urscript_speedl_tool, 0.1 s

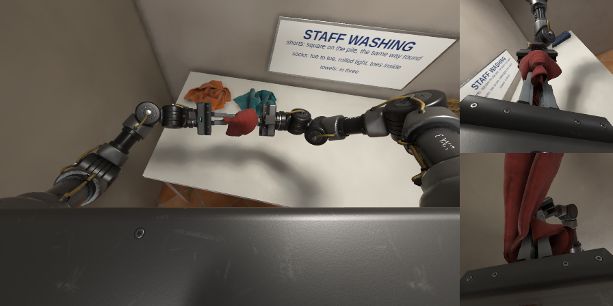R 39 508 393, -100 -5 0, -3 57 -82, 7. L 7 506 394, 100 6 1, -4 73 -68, 11. Base. Head 0 63. Camera 818, 0 89 45, 100 0 0

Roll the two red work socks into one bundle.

speedl(in_tool([-0.001, 0.003, 0.006, -0.03, -0.02, 0.01]), a=5) # right
rq_move(225) # right
speedl(in_tool([0.000, 0.000, 0.000, 0.00, 0.00, 0.00]), a=5) # left
rq_move(239) # left
set_base([0.000, 0.000, 0.00])
set_head([0.00, 0.00])
